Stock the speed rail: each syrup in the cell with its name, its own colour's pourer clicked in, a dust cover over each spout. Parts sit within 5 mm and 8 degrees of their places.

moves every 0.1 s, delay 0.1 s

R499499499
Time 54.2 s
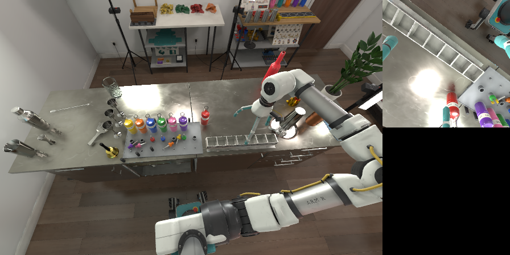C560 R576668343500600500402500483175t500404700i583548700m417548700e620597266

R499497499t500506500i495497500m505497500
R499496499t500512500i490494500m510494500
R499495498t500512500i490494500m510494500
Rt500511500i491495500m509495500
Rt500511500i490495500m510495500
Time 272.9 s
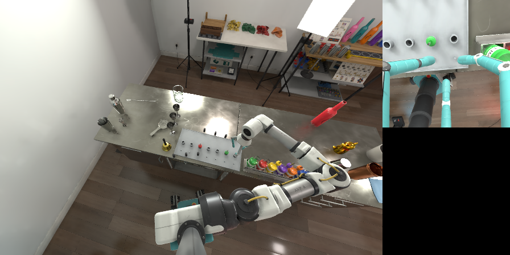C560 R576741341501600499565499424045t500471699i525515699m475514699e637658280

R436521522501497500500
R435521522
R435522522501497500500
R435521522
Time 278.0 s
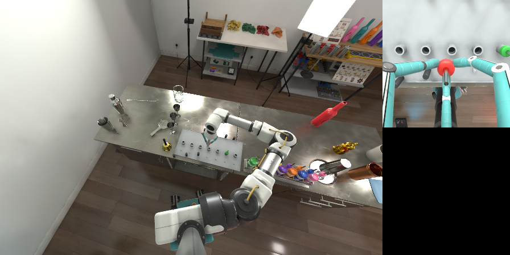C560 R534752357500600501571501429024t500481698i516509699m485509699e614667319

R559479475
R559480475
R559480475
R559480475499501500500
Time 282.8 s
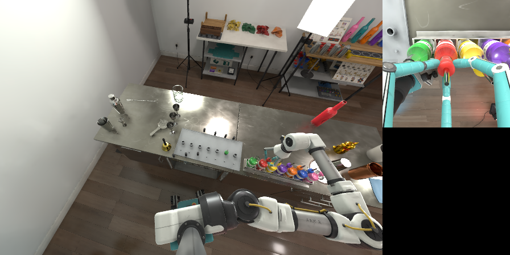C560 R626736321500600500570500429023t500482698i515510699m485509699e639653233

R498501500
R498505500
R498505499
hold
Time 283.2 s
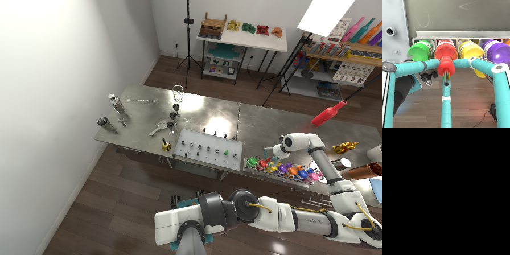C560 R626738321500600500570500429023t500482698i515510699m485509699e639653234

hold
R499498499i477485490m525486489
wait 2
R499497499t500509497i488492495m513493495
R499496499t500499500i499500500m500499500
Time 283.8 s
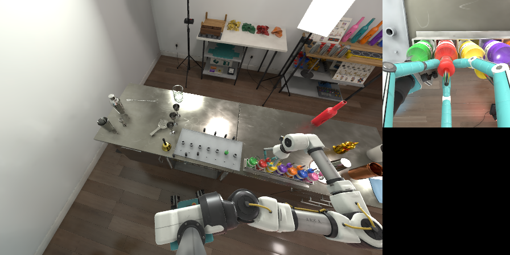C560 R626738321500600500570500429023t500481698i516510699m485509699e640653234

R499495499i501501500m499500500
R498493499t500499500i501501500m499501500
R498490499t500499500i502501500m499501500
R498484499t500498500i502501500m498501500
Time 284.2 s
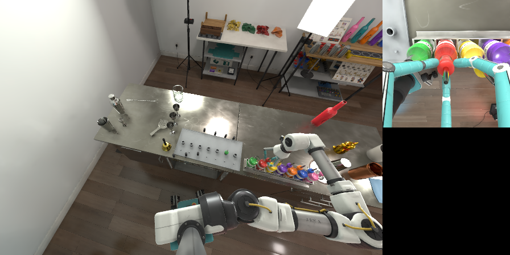C560 R626737321500600500570500429028t500479698i517511699m483510699e640653234

R499472500t500492500i507503500m492504500
R498461500t500492501i507503500m492504500e500502499
R494458502t500495501
R488464505
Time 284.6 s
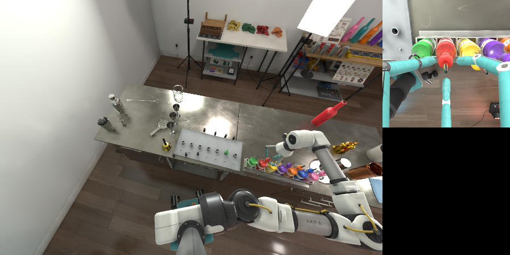C560 R626728321500600500570500429043t500471699i524514699m476514699e640653233

R479479509
R470495514
R460510520
R452521523
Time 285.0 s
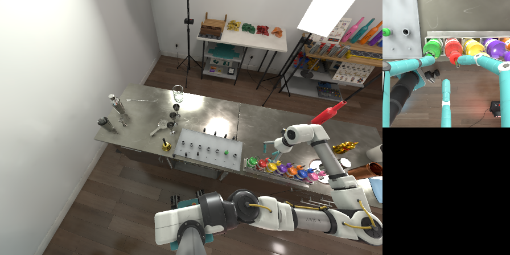C560 R619722325500600500570500429045t500471699i525515699m475514699e640653237

R447527526
R445529526e501507549
R445529527
R445529526
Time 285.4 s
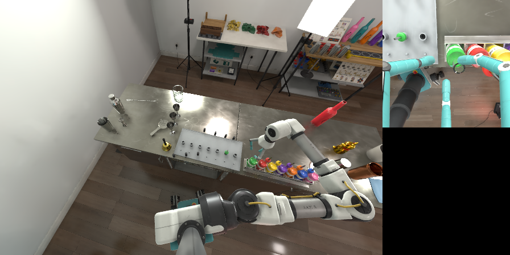C560 R602731333500600499570499429045t500471699i525515699m475514699e642653252

R445529526
R445529525
R446530525
R449532523
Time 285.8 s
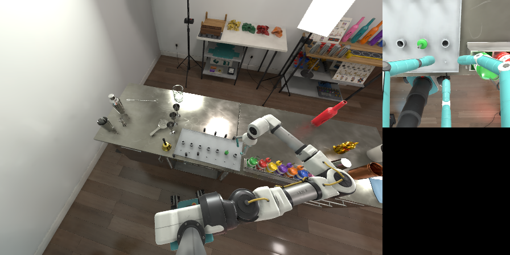C560 R584740342500600499570499429045t500471699i525515699m475514699e639656272

R457537519
R468541514501499500500
R480540507
R490535503
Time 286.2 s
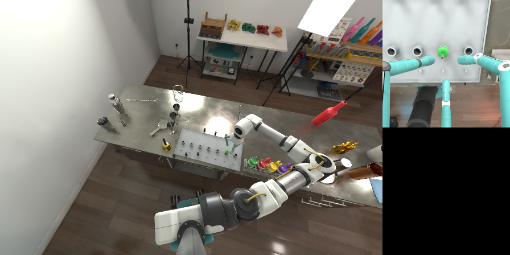C560 R571754349500600499570499429045t500471699i525515699m475514699e634661288

R496523499
R499511499
hold
hold
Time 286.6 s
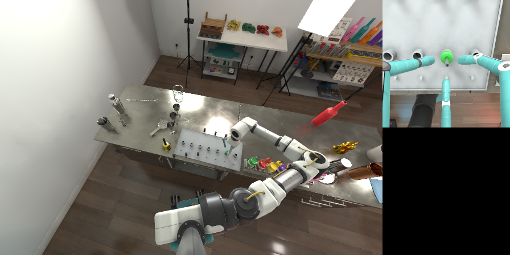C560 R570761349500600500571500429045t500471699i525515699m475514699e632664292

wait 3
R499498498
hold
hold
R499499498
hold
hold
R499508498
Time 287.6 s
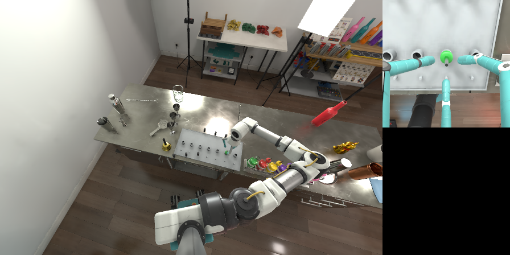C560 R570761349500600500571500429045t500471699i525515699m475514699e632664292

R499517498
R499525498
R500527498
R500527498500501500500
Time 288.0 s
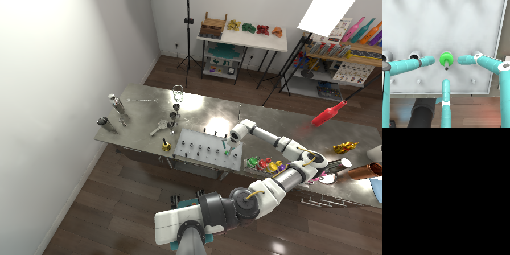C560 R570767349500600500571500429045t500471699i525515699m475514699e632665293

R500526498e497505505
R499522498e497503505
R499517499
R499510498
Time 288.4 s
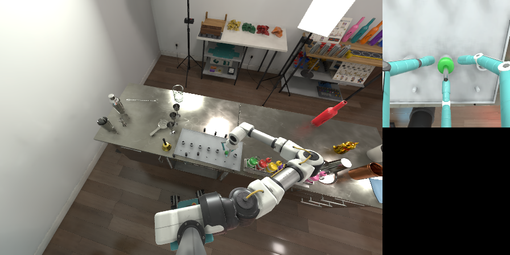C560 R570776349500600500570500429045t500471699i525515699m475514699e631667295

hold
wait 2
Rt500502500i498499500m502499500
Rt500505500i497498500m504498500
Ri497498500
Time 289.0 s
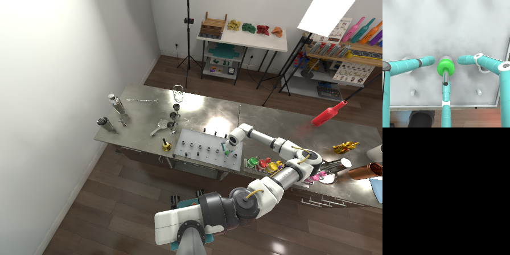C560 R570778349500600500570500429045t500471699i525514699m475514699e630668296

Rt500504500i497498500m504498500
Rt500504500i497498500m504498500
Rt500504500i497498500m504498500
Rt500504500i497498500m504498500
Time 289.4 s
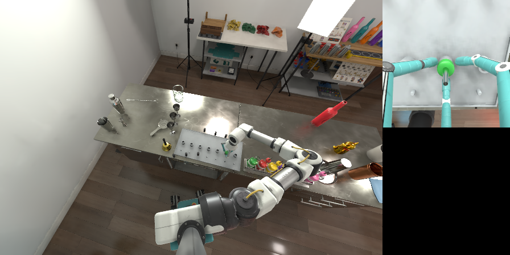C560 R570778349500600500570500429033t500477699i521512699m480511699e630668296

Rt500504500i497498500m503498500
Rt500499500i497498500m503498500
Rt500499500i497498500m499500500
R499499499t500508497i492496497m508495497
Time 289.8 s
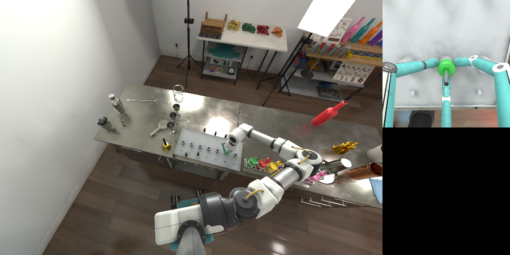C560 R570778349500600500570500429028t500479700i518510699m484510699e630668296

Rt500517495i483490493m518490493
R499497499i483490493m519490493
R500486498t500514496m518489493
R503472496
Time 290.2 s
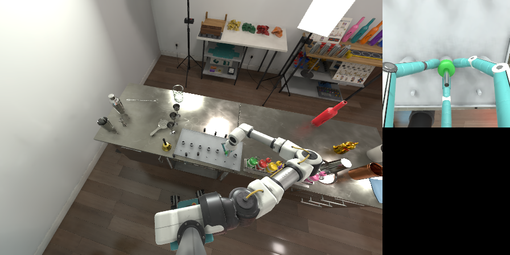C560 R570778349500600500570500429024t500482699i516510699m485509699e630668296

R512456491
R522447485i483490494
R532444479t500515495i482489493m519489492
R538445475t500516495i480488492m521488492
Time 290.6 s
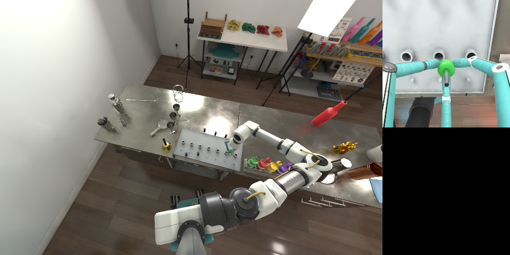C560 R575764346500600500570500429024t500482699i516510699m485509699e634663289

R542447473t500517494i479487491m523487490
R543448472499499500500t500519494i476485490m525485490
R543449473m525485489e512486439
R543449473e507491442
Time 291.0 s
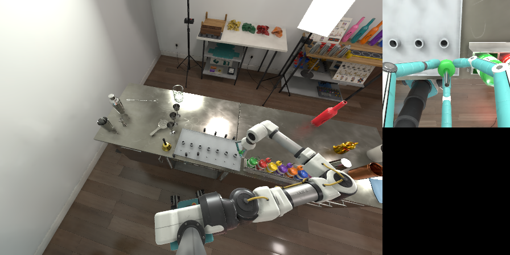C560 R589747338500600500570500429023t500482698i516510699m485510699e640656270

R542449473
R540452474
R535460477
R528472481
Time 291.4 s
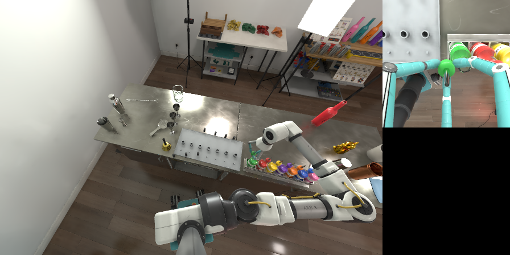C560 R603730329500600500571500429023t500482698i516510699m485510699e642653251

R519490487
R511505492
R505509496
hold
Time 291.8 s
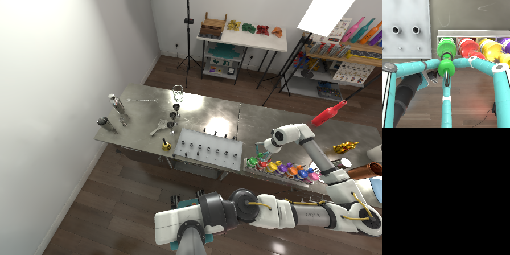C560 R610727325500600500571500429023t500482698i516510699m485510699e641652242

hold
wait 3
R498499500
hold
R498500500
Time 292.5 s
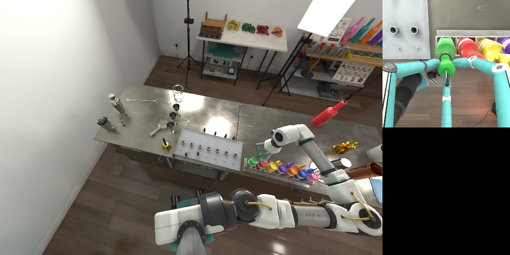C560 R610728325500600500571500429023t500482698i516510699m485510699e641651242

hold
Ri475486490
hold
hold
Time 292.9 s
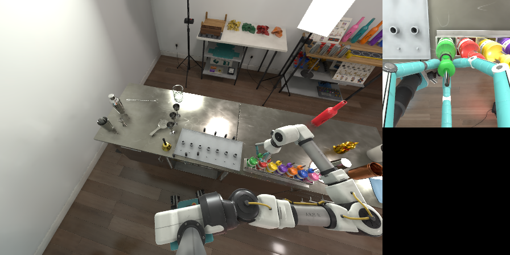C560 R610728325500600500571500429023t500482698i516510699m485510699e641651242

R498504500
R498511501
R498515501
R499516501
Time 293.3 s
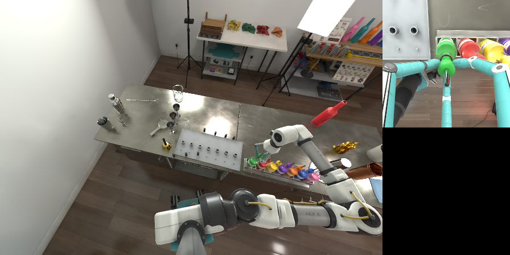C560 R610731326500600500571500429023t500482698i516510699m485510699e641651243

R499517500
R499517499
R498518499
R498517499e500504502
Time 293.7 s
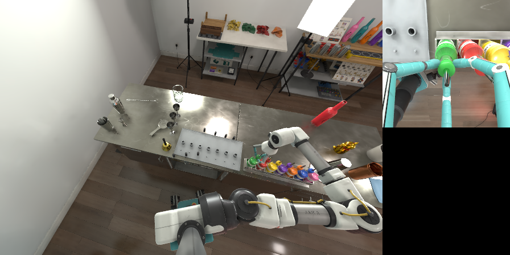C560 R610737326500600499571500429023t500482698i516510699m485509699e641651244

R499513499
R499512499
R500507500t500519493i477485490m524485490
R500503500
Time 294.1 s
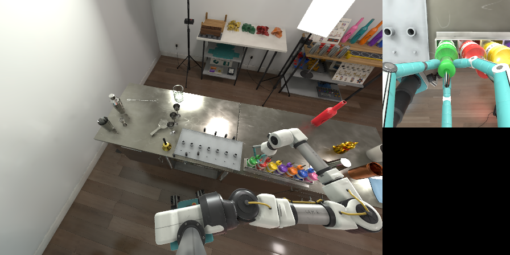C560 R611739327500600500571500429023t500482698i516510698m485510698e642652245

R500495500
R499489500
R499489500
R498490499
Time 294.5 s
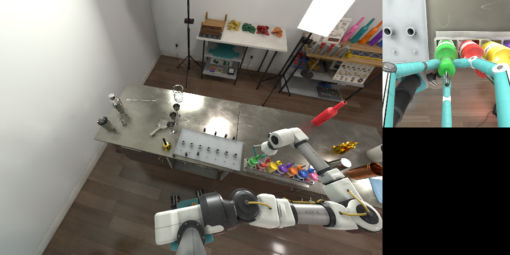C560 R611737326500600499571500429023t500482698i516510698m485510698e641652244

hold
hold
hold
hold
R498501499
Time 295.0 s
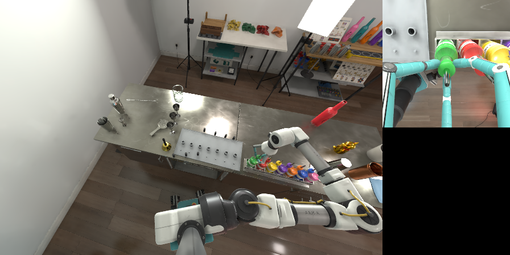C560 R610736325500600499571500429023t500482698i516510698m485510698e641652243

R498504499
R498505499
hold
hold
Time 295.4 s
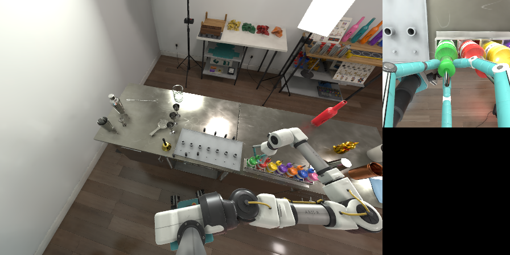C560 R610738326500600499571500429023t500482698i516510698m485510698e641652244

R499498499
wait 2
R499497499t500510497i488493496m513492495
R499496499t500499500i500500501m500500501
R499495499i501500500m499500500
R499493499t500499500i501501500m499501500
R499488499t500499500i501501499m499501499
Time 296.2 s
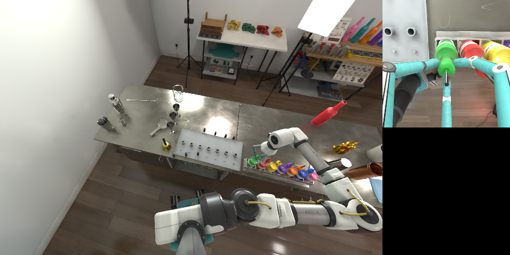C560 R610738326500600500571500429027t500480698i517511699m483511700e641652244

R499481499
R498466499
R498453499t500499500i501500500m498501500e500502496
R498448501t500498501i502500501m497501501e500503501
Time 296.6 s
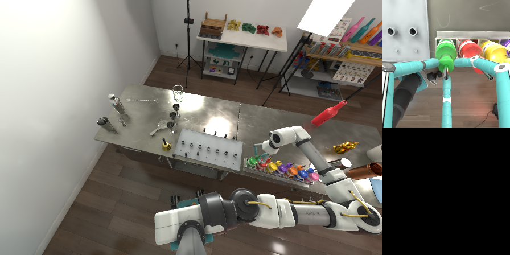C560 R610732326500600500571500429029t500479698i518512698m483511699e641651243

R497452504t500497501e501504506
R495468511i502501501
R492487518m499500500
R488510527t500499500
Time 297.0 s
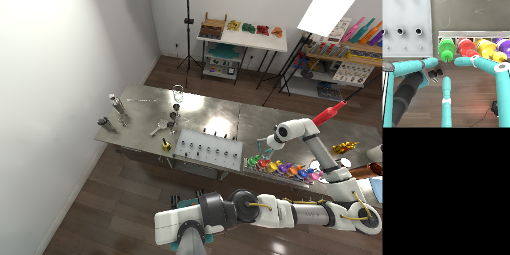C560 R610717328500600500571500429034t500477699i520512699m480512699e641653245

R485527536
R482539542
R482545545
R481547546
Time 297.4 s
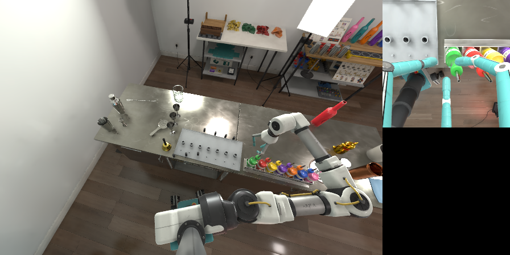C560 R606723338500600499571499429035t500476699i521512699m479512699e641653258

R481548546
R481548546
R481547546
R481547546
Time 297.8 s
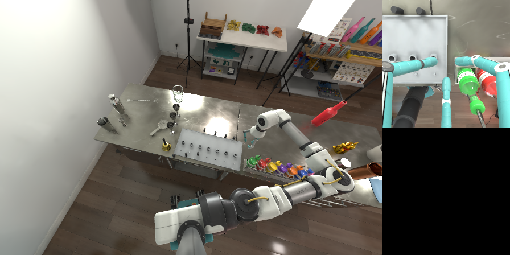C560 R600740354500600499571499429035t500476699i521512699m479512699e638657276

R481547545502500500500
R481546545
R482545543
R484538537
